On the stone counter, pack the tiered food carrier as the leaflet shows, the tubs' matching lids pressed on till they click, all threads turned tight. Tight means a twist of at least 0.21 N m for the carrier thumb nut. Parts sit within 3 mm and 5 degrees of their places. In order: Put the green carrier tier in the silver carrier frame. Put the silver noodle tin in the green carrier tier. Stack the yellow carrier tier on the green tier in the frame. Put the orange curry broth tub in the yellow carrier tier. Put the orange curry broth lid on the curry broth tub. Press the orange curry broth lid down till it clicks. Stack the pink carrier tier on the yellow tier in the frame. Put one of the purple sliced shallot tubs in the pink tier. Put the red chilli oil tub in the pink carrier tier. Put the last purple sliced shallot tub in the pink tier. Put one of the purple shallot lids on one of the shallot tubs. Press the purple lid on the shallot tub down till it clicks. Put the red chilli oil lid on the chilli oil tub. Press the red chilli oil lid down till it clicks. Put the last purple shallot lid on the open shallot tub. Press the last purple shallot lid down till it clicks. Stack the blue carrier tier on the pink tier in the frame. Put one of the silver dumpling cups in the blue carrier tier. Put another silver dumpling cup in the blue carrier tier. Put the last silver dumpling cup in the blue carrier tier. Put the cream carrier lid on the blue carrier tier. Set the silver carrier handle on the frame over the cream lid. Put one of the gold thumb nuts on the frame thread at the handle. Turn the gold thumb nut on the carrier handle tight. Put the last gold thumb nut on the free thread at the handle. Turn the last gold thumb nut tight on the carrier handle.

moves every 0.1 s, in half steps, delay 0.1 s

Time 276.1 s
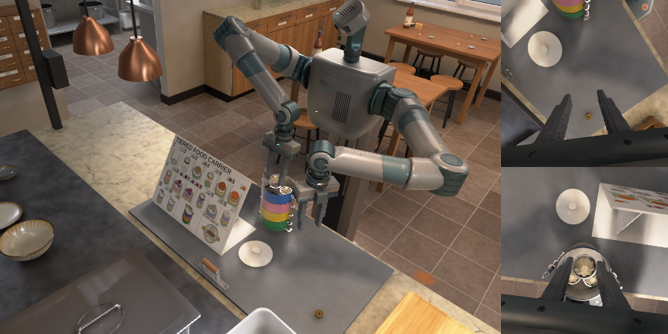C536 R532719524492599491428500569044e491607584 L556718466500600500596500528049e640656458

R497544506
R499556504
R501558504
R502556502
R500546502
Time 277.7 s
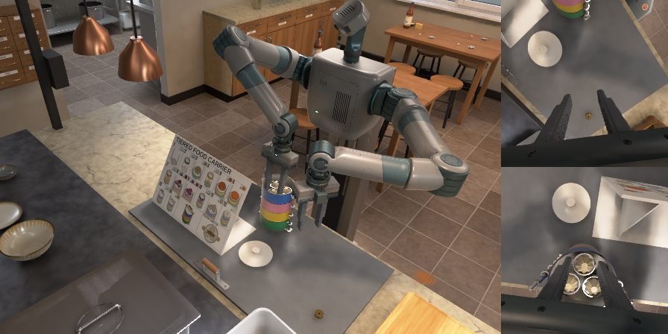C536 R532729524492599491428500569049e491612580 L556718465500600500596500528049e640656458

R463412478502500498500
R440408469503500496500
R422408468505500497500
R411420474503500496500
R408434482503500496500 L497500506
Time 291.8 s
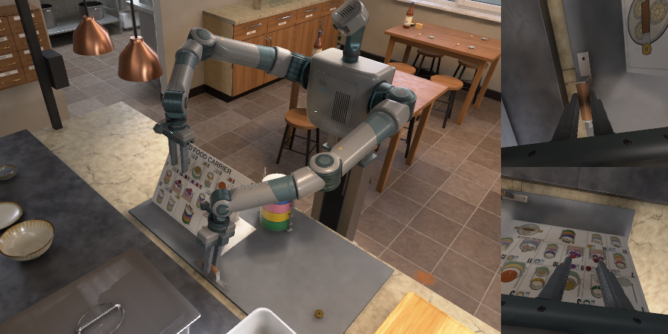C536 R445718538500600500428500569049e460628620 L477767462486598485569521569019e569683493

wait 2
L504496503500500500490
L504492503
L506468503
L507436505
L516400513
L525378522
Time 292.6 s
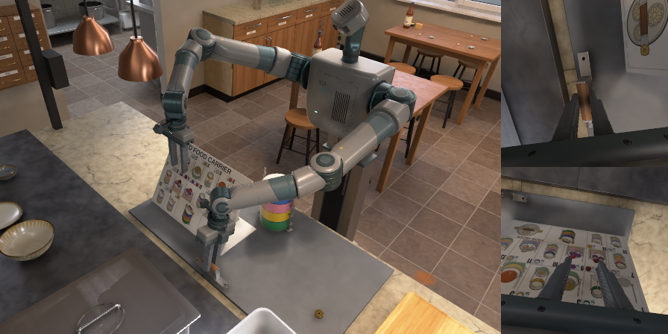C536 R445718538500600500428500569049e460628620 L477763462486598485569521569019e570681492

L533368533
L538368542
L543372549
L549376554
L554380559500498498500
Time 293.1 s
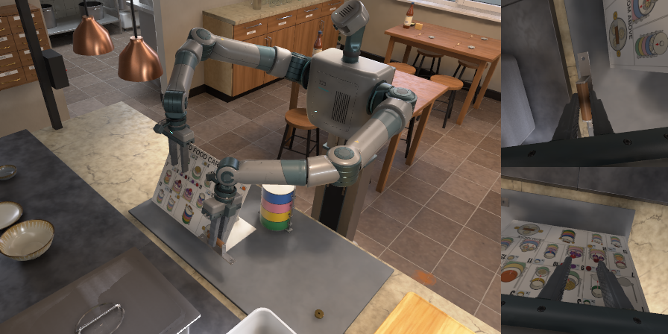C536 R445718538500600500428500569049e460628620 L483738468485598484569522569019e579667481

L557382563
L561386566
L563390568
L566396575
L569402577
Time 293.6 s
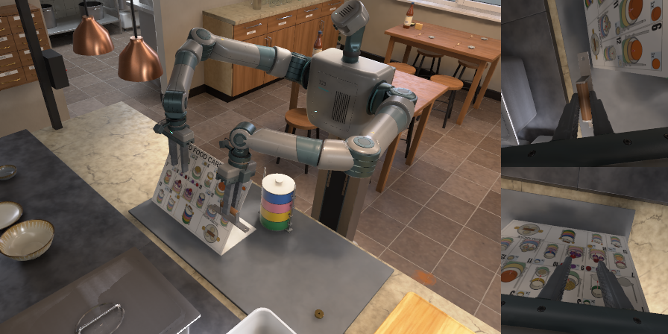C536 R445718538500600500428500569049e460628620 L493715481485598484568522570019e587654475

L573408582
L576418584
L576430586
L576444584
L576460584e517470496
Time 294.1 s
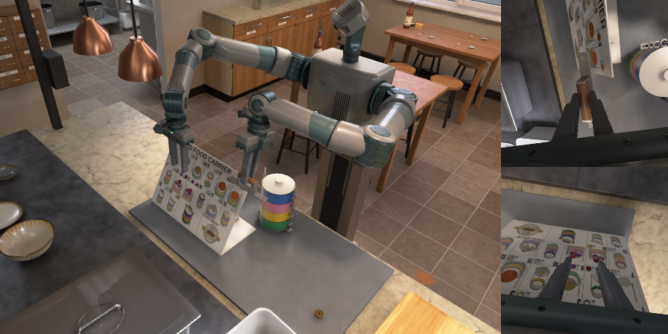C536 R445718538500600500428500569049e460628620 L507697497485598484568522570019e594643472

L580476589e515476496
L583500591e511490496
L585522592e507504495
L580546585
L568560573
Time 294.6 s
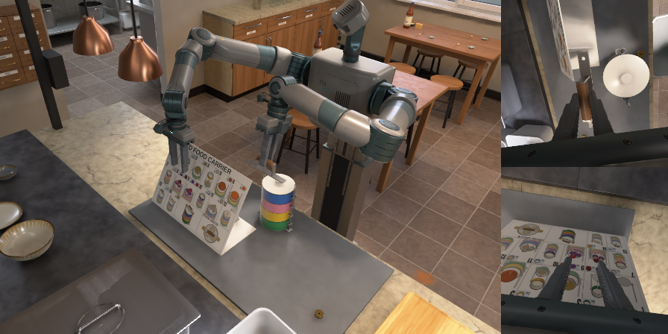C536 R445718538500600500428500569049e460628620 L523694515485598484568522570019e597639471

L551558554
L535548536502498500500
L521528519
hold
hold
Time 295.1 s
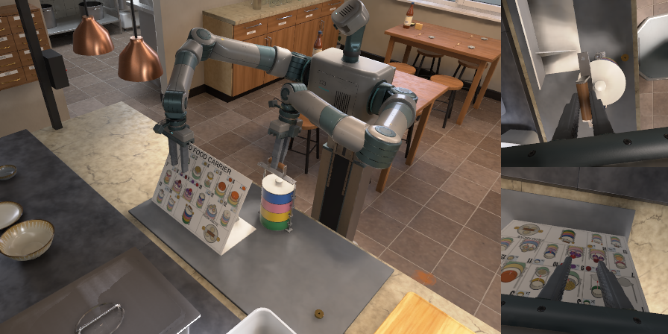C536 R445718538500600500428500569049e460628620 L533704526485598484568521570019e596644471

hold
L504498503
hold
L507502505
L516510515
L521514519498500502500
L521516519
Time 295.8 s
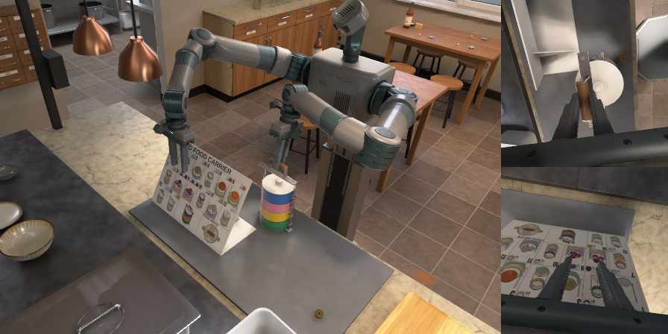C536 R445718538500600500428500569049e460628620 L534705526485598485568521571019e596645471

L516512515
hold
hold
hold
hold
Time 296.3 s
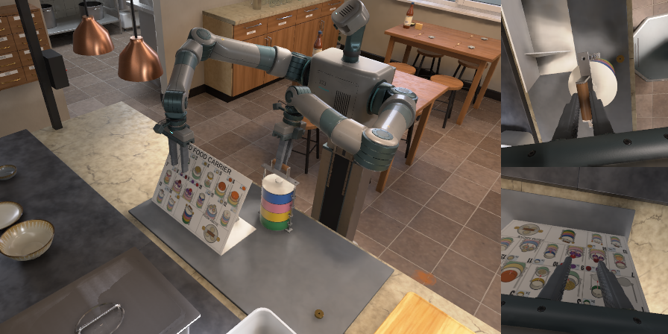C536 R445718538500600500428500569049e460628620 L536708529485597484568522570019e595646471

hold
hold
L504496501
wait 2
L504498499
L504498499500502500500
L504502499
L504504501
L504506501
L502506500
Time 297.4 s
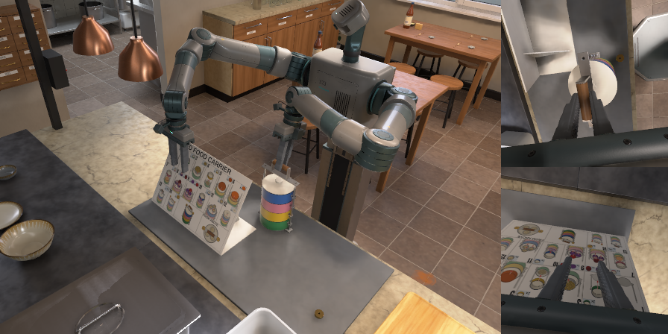C536 R445718538500600500428500569049e460628620 L537709529485598484568522570019e595647471

L502504500
hold
hold
L504498501
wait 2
L504506501
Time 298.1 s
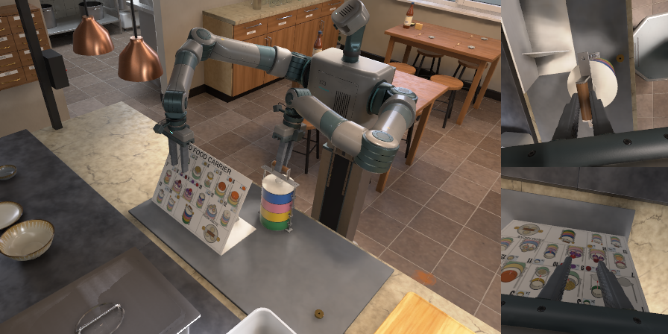C536 R445718538500600500428500569049e460628620 L537710529485598484568522570019e595647471

L504514501
L504520501
L504520501
L504514501
L504508501500500500513
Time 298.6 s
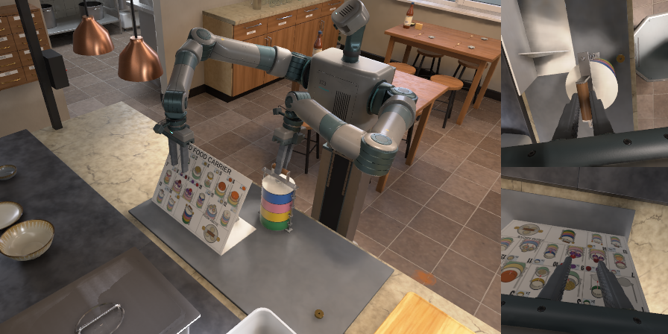C536 R445718538500600500428500569049e460628620 L537713529485597484568522570019e595650470

hold
hold
L502498500
hold
hold
L507472505
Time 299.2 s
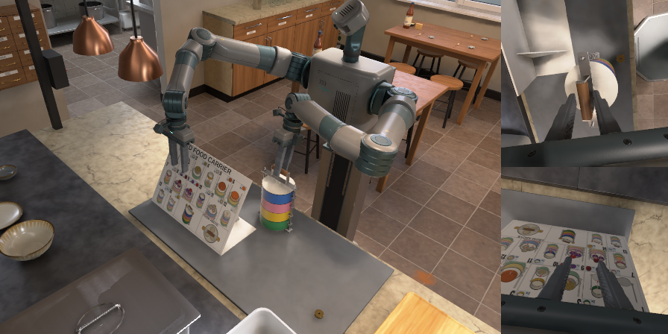C536 R445718538500600500428500569049e460628620 L537714529485598484568522570032e595650470

L512448512500498500500
L519434523502490500500
L525442536506476501500e490454513
L537470562510454503500
L546502586516436504503
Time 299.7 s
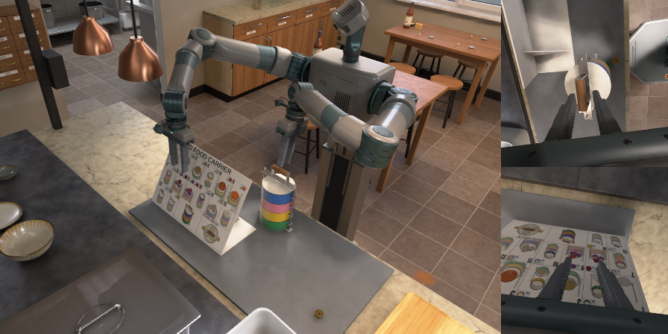C536 R445718538500600500428500569049e460628620 L540705533485598484562521575032e595644471

L552542601518426505500
L548576598519424505507
L541602589517426507500
L533616576517428509504
L523628560515432510500
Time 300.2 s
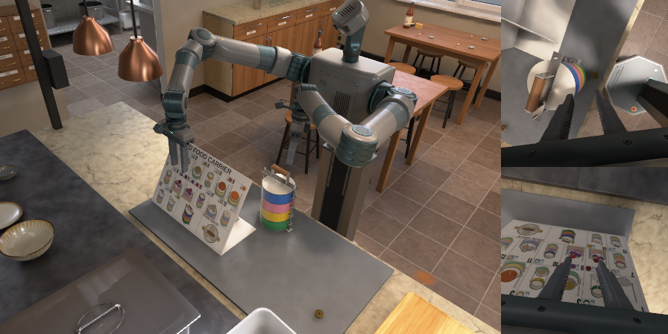C536 R445718538500600500428500569049e460628620 L548717551488599489517513598044e583648478

L514634543512434512500
L505640523510436514500e499632510
L497638508508438515500e515632506
L491632493506444517500e530622501
L488620484504450515500
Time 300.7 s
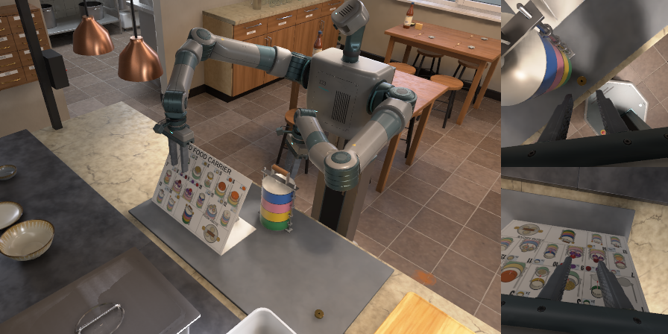C536 R445718538500600500428500569049e460628620 L549745558484598490470504595044e578673482

L489596480502462512500
L491568482500472510500
L496538489
hold
L500504498500498502500
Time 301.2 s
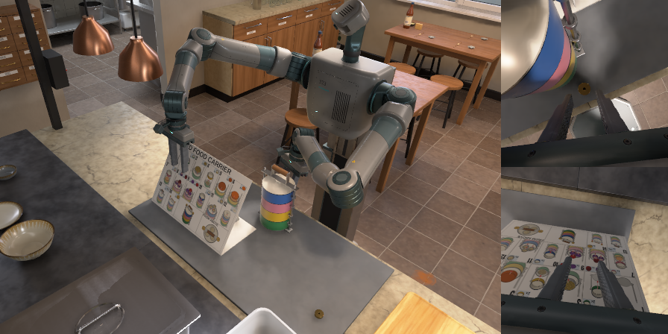C536 R445718538500600500428500569049e460628620 L547761555480597487449500586044e584691483

hold
hold
hold
L498518498
L493536495
L491550493
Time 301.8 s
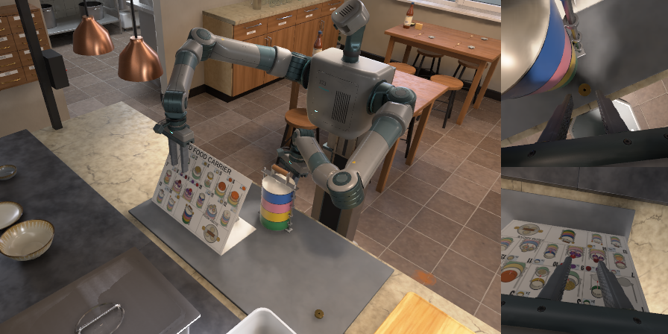C536 R445718538500600500428500569049e460628620 L546762554479597487449500586044e585692483

L489548492e514520498
L493540495e510516498
L494530497e508512499
L498518500e507508497
L500508500
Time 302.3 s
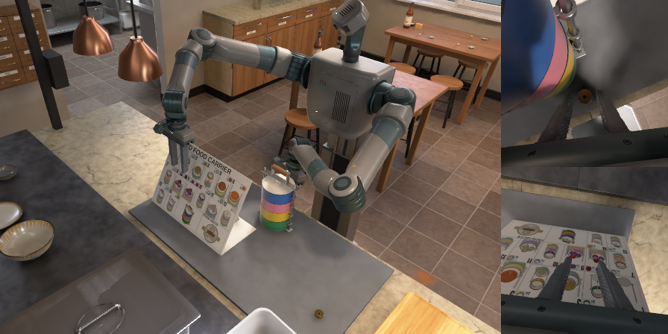C536 R445718538500600500428500569049e460628620 L544772553479597487448500586044e587697483

hold
hold
L502500500502498500477
hold
hold
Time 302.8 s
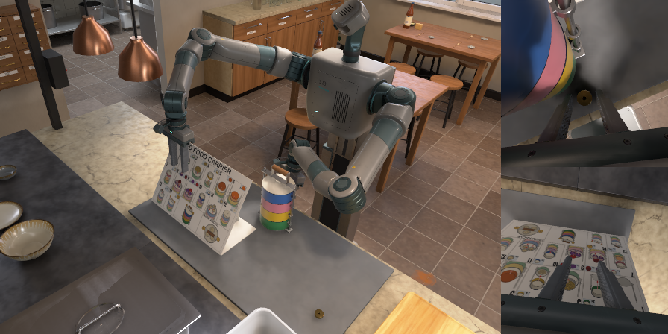C536 R445718538500600500428500569049e460628620 L544773553479597487448500586042e587697483

L504498501500500500500
hold
L504498501500500500491
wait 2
L502474500
L502448500
L507416509500488500500
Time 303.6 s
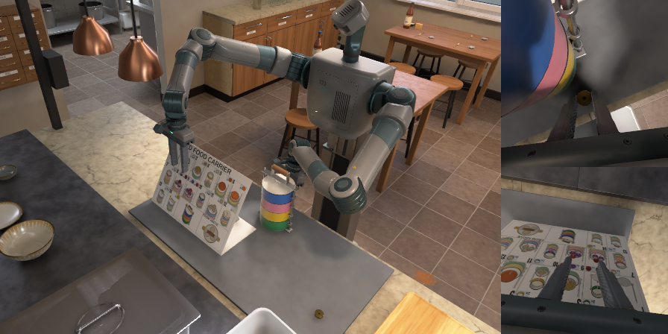C536 R445718538500600500428500569049e460628620 L544771553479597488448500585027e587697483

L513398520500476500500e460456512
L516382531498464500500e434430524
L517374537498456500500e415386530
L515368537498454500500e412356535
L511366534500452498500e424332537
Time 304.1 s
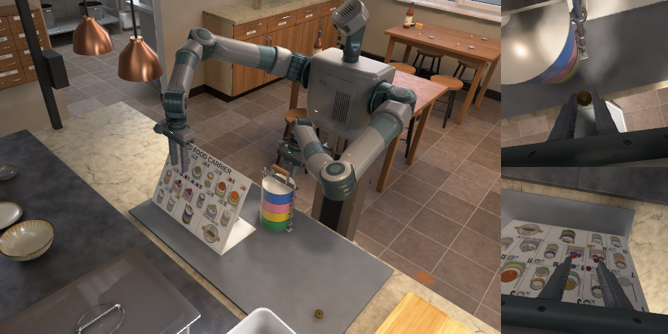C536 R445718538500600500428500569049e460628620 L546749558482597484432499573027e578685485

L504364527500450498500e442342536
L493362517500450498500e463342531
L478368501500450500500e489348517
L460376482500452500500e510368503
L440398457500452500500
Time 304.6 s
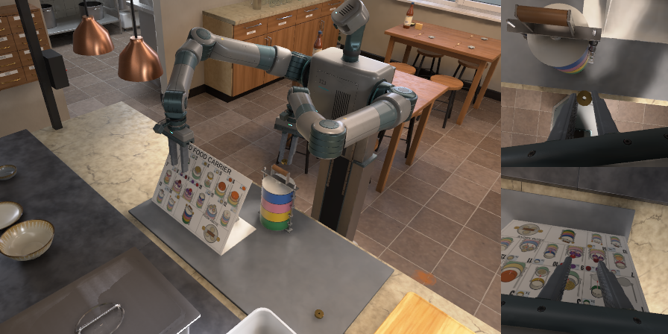C536 R445718538500600500428500569049e460628620 L544722561489597479411500545027e566653493

L427420436500452500500
L421448423500454500500e534446479
L424470424500460502500e529452484
L439486436500468502500e522466487
L456494453500478502500
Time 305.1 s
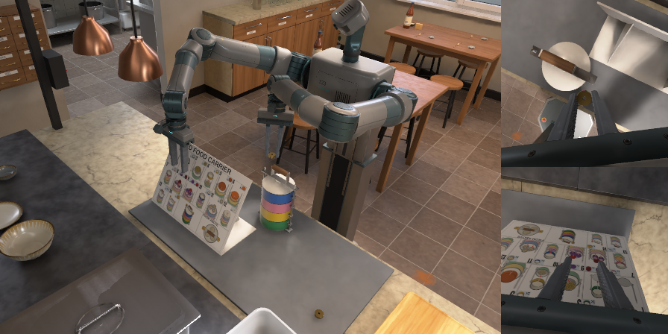C536 R445718538500600500428500569049e460628620 L529709548497597477401501515027e571636490

L476498472500486502500
L490500484498494502500
hold
hold
hold
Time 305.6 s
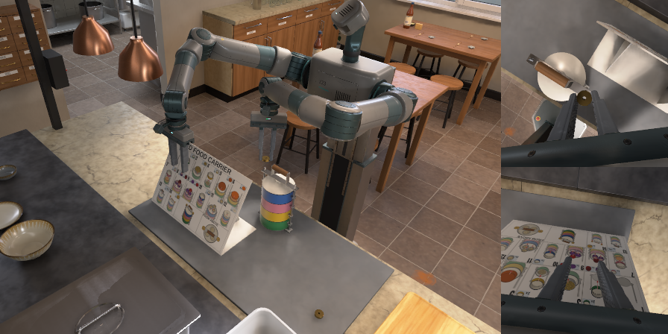C536 R445718538500600500428500569049e460628620 L524709543498597476400500507027e572635490

L504510499498500502500
L503522494494500501500
L503528492
L503526492
L503516494498500502500
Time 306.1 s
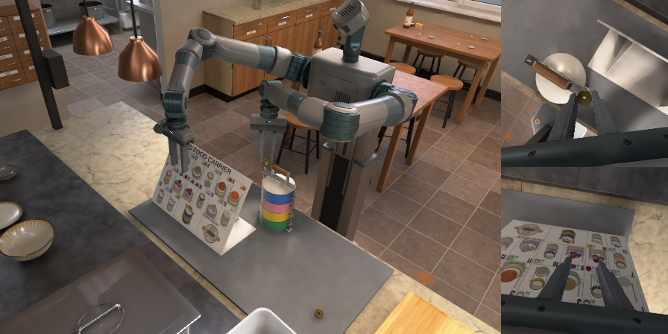C536 R445718538500600500428500569049e460628620 L524712542498596474400500507027e572636490

hold
hold
hold
L504500501
L504500501498500498500
L504504501
